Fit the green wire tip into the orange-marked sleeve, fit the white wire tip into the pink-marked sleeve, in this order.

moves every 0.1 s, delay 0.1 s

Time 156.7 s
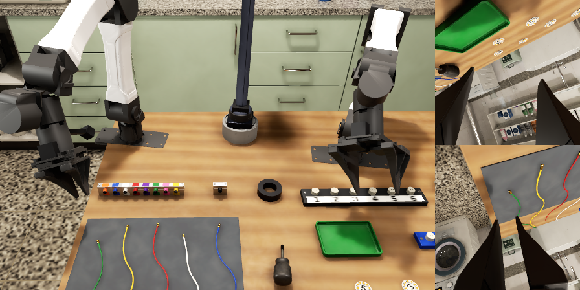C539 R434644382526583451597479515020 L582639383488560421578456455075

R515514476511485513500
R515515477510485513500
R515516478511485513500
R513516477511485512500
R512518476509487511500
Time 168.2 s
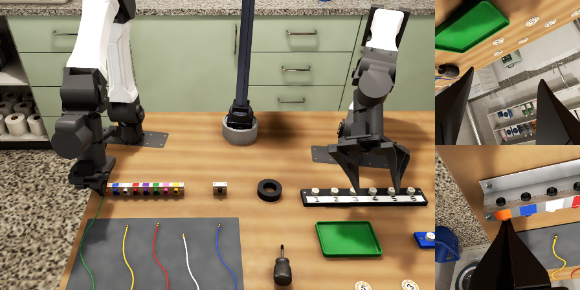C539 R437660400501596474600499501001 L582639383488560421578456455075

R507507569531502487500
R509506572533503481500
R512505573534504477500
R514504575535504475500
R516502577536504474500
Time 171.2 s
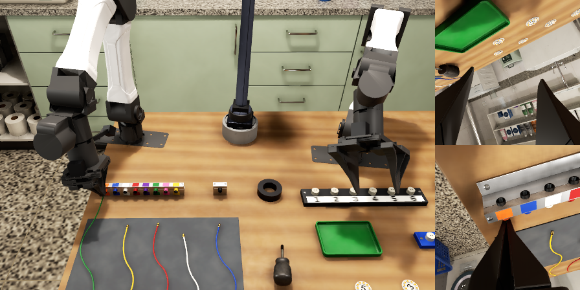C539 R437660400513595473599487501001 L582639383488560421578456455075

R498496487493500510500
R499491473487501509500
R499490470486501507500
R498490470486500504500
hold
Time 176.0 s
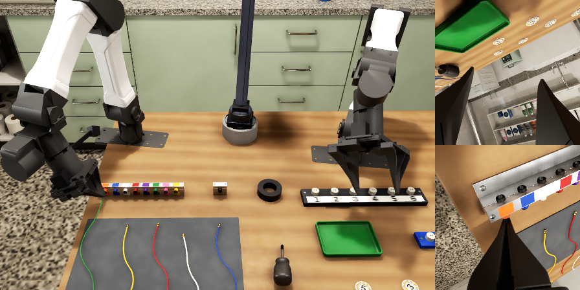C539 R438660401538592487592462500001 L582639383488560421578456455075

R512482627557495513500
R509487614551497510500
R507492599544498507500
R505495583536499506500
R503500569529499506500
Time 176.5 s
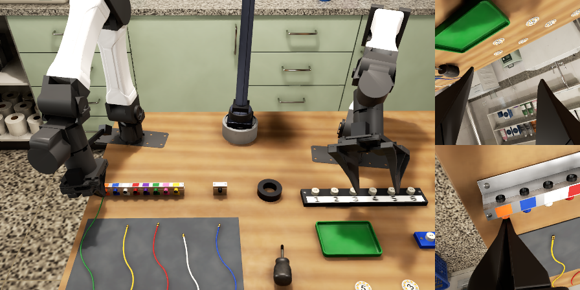C539 R437660400514598486599486501001 L582639383488560421578456455075

R502501552522500506500
R501502535515500506500
R500501518507500506500
R500500501500500506500
R500496485492500506500
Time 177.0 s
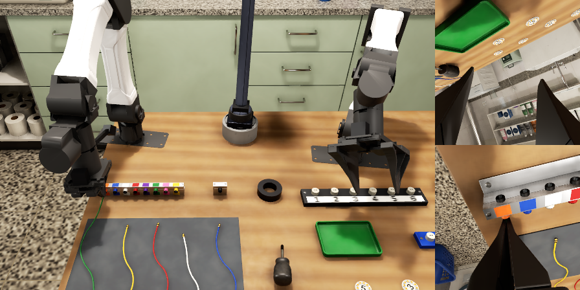C539 R437660400507599485600493501001 L582639383488560421578456455075

R500492472486500506500
R500492469485500504500
R500492469
hold
hold
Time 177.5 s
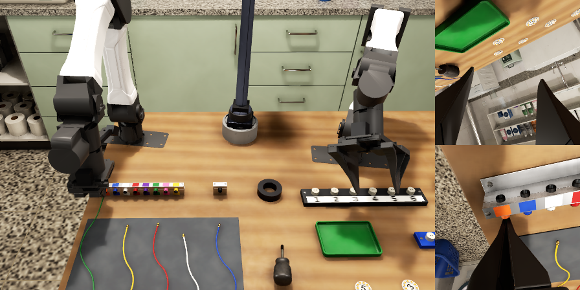C539 R437660399501599484600499501001 L582639383488560421578456455075

R501495483492500501519
R502495494498500500500
R505482489497498499500
R509469480495495499500
R520467471493494499500
R531474469495494500500
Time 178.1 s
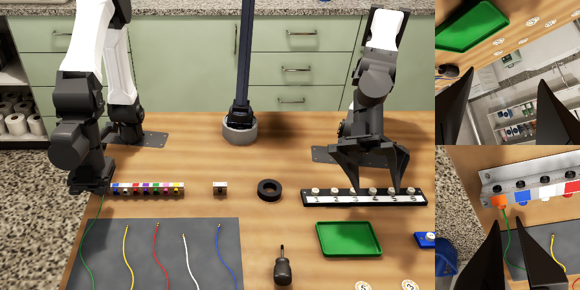C539 R438655397502599483600499504020 L582639383488560421578456455075

R542486468496494500500
R548496467495494500500
R551503470494494499500
R551506472494494499500
R552510473494493499500
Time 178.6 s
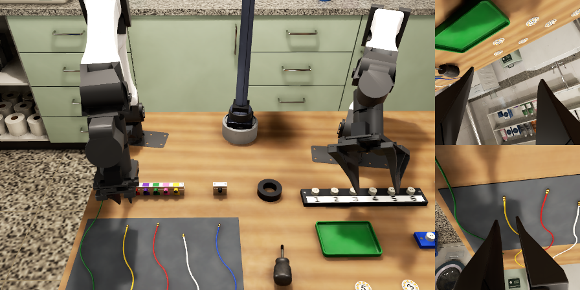C539 R459649382505596474599499515020 L582639383488560421578456455075

R551513474494493500500
R550516475494495500500
R547517477496496500500
R539518481497498500500
R529517486
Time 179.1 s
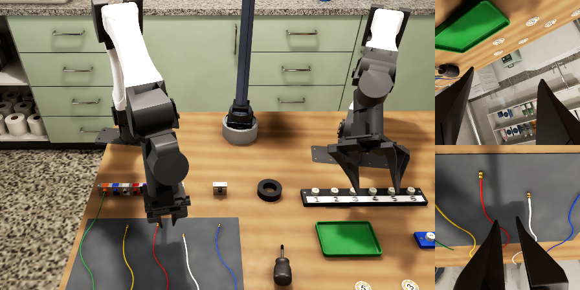C539 R479655372508594468597499523020 L582639383488560421578456455075

R517512491
hold
hold
hold
R500503498499501498500
R497506499498502497500
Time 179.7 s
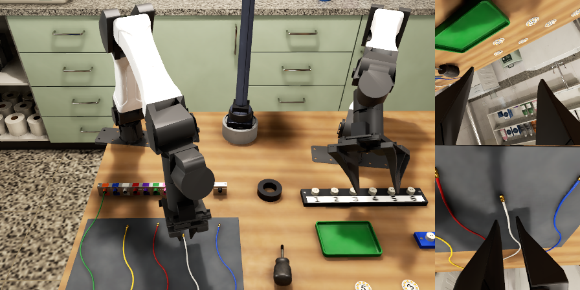C539 R486659370508594467597500524020 L582639383488560421578456455075

R497512502500502498500
R495515504502502500500
R496512502502501500500
R497513501502501500500
hold
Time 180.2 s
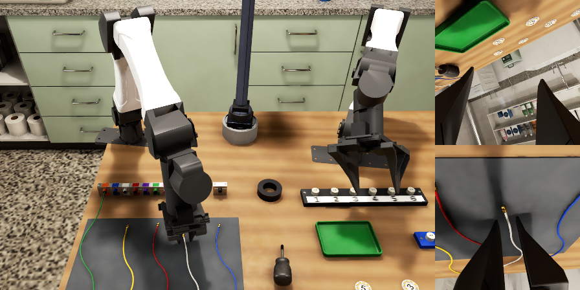C539 R485663370510594467597498523020 L582639383488560421578456455075

hold
R498509503
hold
R498508503
R501502505502499500500
R503496508501497500500
R502500509502497501500
R501505510503498502500
R501508510504499502500
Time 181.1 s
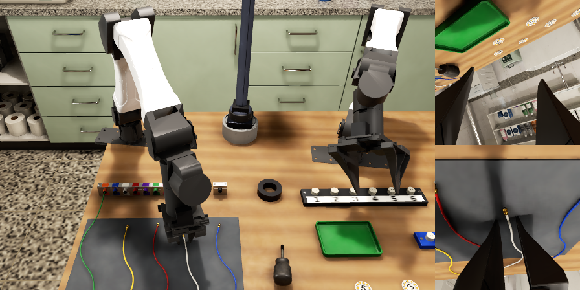C539 R485663370509594468597499525020 L582639383488560421578456455075

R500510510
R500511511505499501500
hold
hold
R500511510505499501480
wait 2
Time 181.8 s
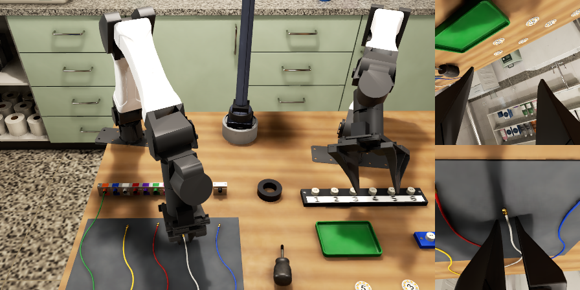C539 R486664371510594468597499525007 L582639383488560421578456455075

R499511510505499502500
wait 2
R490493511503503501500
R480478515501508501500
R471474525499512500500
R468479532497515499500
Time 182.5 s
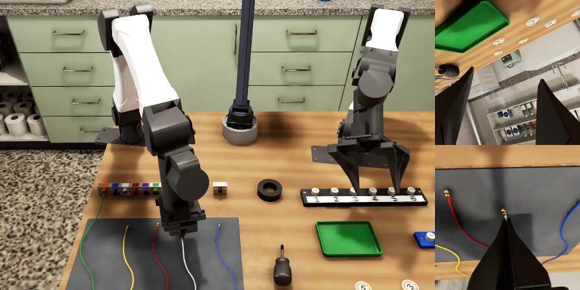C539 R481659375506595468598499518002 L582639383488560421578456455075

R473491539497515499500
R482501541498512500500
R490505536499508500500
R496505529
R500502517
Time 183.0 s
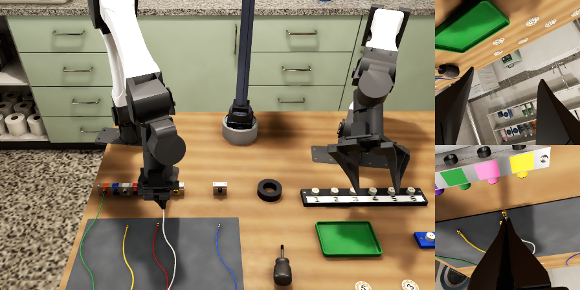C539 R473659391502594466600499502001 L582639383488560421578456455075

hold
hold
hold
R500500505
R499501509498501500500
R499501508
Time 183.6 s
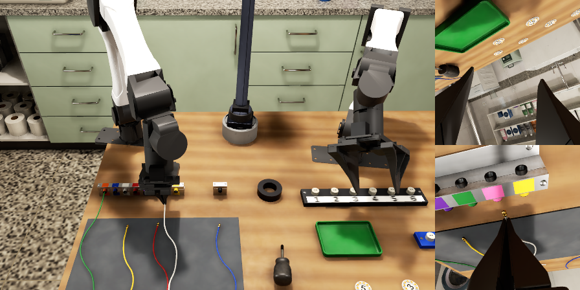C539 R473659394502594466600499502001 L582639383488560421578456455075

hold
hold
R500500501498501500500
R499500501
hold
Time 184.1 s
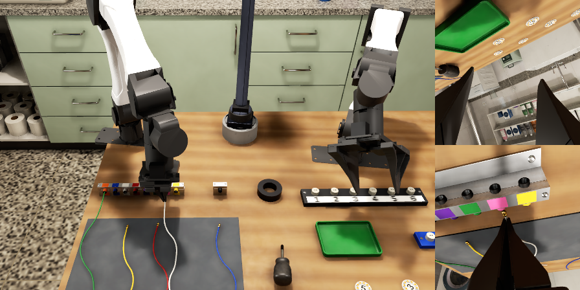C539 R472660396502594466600499501001 L582639383488560421578456455075

hold
R500499500
hold
R500499501
R499499504499501501500
R498500511502500502500
R495504526509499502500
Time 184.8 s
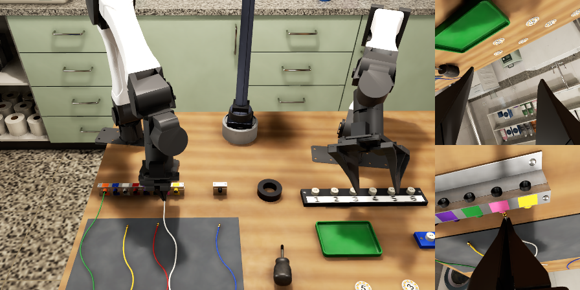C539 R472660397501594466600500501001 L582639383488560421578456455075

R492508541516498503500
R488511557523497504500
R485512572530496506500
R481511585536495510500
R477509598542495515500
R473506608547494520500
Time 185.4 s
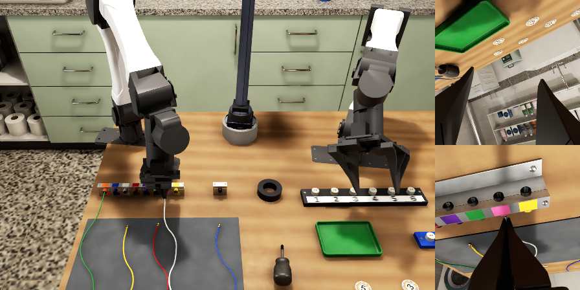C539 R472660400498595468600503503001 L582639383488560421578456455075

R469502617553494524500
R465497626557495527500
R461492634561496529500
R459487639564497531500
R458482642567498534500
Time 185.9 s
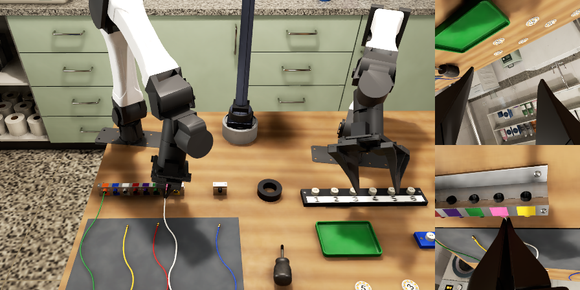C539 R472660400480593468598522504001 L582639383488560421578456455075

R460480639566500537500
R464478633564502539500
R468477628561505539500
R472477625560508536500
R470477627560511525500
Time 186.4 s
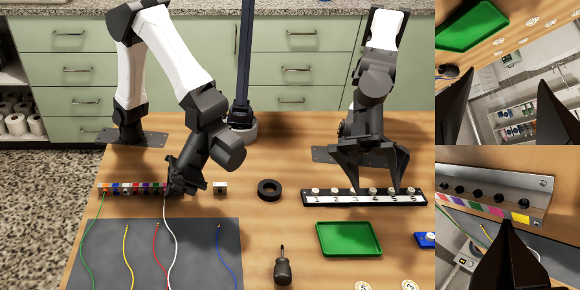C539 R472660400450580467584554504001 L582639383488560421578456455075

R467478632562513512500
R464479637564515500500
R461481642566514494500
R461485644567513490500
R461489643567509491500
